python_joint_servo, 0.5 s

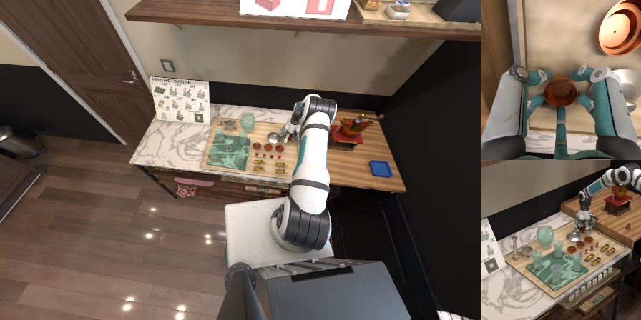R joints 22 72 62 0 46 -52, 674 -252 892, -1 0 -100, 87 50 0, 64, tips 0 -40 147, 38 -12 146, 24 32 146, -23 32 146, -38 -13 146. Torso joints 862. Base. Camera 11 177 1792, 50 -6 -86, -13 -99 0
arm.servo_j([0.391, 1.257, 1.089, 0.002, 0.800, -0.914])
arm.gripper.move(0.064)
arm.move_thumb(0.000, -0.040, 0.147)
arm.move_index(0.038, -0.012, 0.146)
arm.move_middle(0.024, 0.032, 0.146)
arm.move_ring(-0.023, 0.032, 0.146)
arm.move_little(-0.038, -0.013, 0.146)
torso.move(0.862)
base.move(0.000, 0.000, 0.000)

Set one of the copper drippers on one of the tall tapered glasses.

arm.servo_j([0.391, 1.266, 1.084, 0.002, 0.794, -0.914])
arm.gripper.move(0.051)
arm.move_thumb(0.000, -0.034, 0.147)
arm.move_index(0.032, -0.011, 0.147)
arm.move_middle(0.020, 0.026, 0.147)
arm.move_ring(-0.019, 0.026, 0.147)
arm.move_little(-0.032, -0.010, 0.147)
